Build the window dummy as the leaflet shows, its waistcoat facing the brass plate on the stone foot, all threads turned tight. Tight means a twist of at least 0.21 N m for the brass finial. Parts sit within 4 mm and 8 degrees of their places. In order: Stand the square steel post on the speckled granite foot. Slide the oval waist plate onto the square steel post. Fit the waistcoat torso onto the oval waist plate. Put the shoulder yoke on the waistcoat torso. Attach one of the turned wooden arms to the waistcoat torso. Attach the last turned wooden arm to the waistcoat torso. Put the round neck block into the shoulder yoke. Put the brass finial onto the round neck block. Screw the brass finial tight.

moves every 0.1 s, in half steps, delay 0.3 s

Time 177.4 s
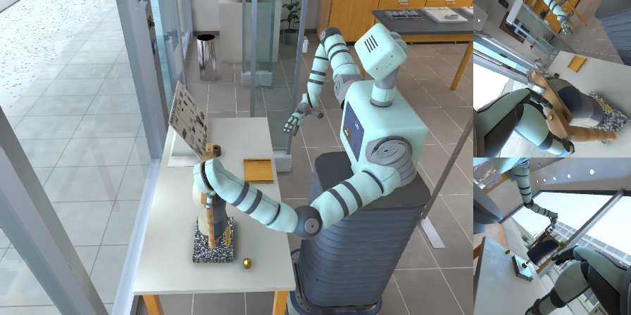C540 R561729570461577449453436439081t513490603i520589604m506590606e606644629 L482691435484599499505500400044t512499604i513422605m505464562e549683403

R439516571i500496500m500495500 L555516501510502496500
R436522566507498499500t500505500i500499500m500499500 L568538496510502496500e545558468
R436530560513496493500t500501500i500498500m500498500 L576554491511502494500e556568468
R437538553520496488500 L580558486510502493500e565566465
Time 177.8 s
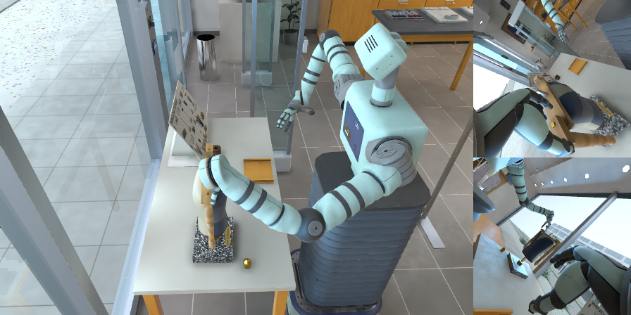C540 R553731581460574446457433440068t513499604i520581606m505580605e605648630 L486688435484599501505502400044t512499604i513422605m505464562e552683399

R440544547525498486500t500498500 L583558481508502494500e572562467
R444546543528498483500 L583558475507502496500
R447546543530498481500 L585556471507502496500
R450546543532498481500 L587554468507502496500
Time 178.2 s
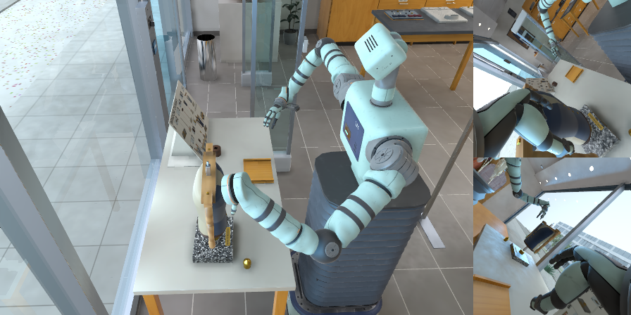C540 R539738595466580450456440434063t513502604i520578605m505578605e602657631 L502699434487599508504509400043t512499604i513422605m505464562e564697391

R452546543534498480500 L587552465e590542479
R455546546534498480500 L584550462503502497500e590538485
R455546549532498481500 L584550462e592532489
R459542547531498483500 L584548462e596526493
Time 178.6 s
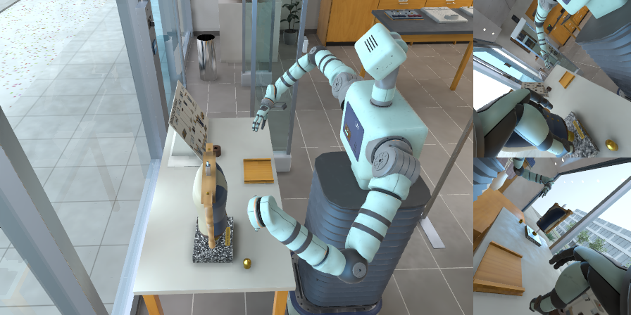C540 R527749606479592467451462422064t513501604i520578605m505578605e595666630 L520711428489599513504514401043t512499604i513422605m505464562e583708384

R466536540528498486500 L584548462e598522498
R476524530521500490500 L586548464499500499500e598520503
R485514519514500494500 L587546465497500500500e598516512
R494504509 L587546465496500501500e598512520
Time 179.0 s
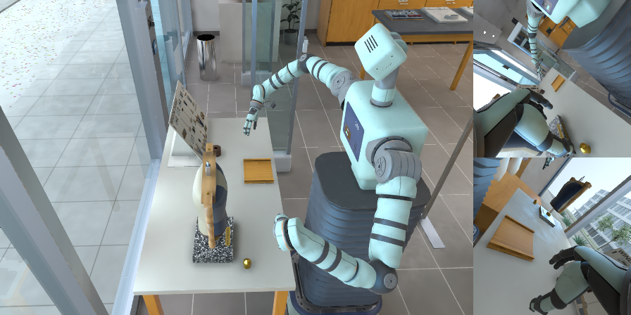C540 R518760617494599489448488415064t513501604i520578605m505578605e583673626 L538722421490598515503515401043t512499604i513422605m505464562e604716382

L587548468494500500500e596512527
L587548471493498501500e595512534
R500498500 L587548476493498501500e594510544
L589550483492500503500e591510558
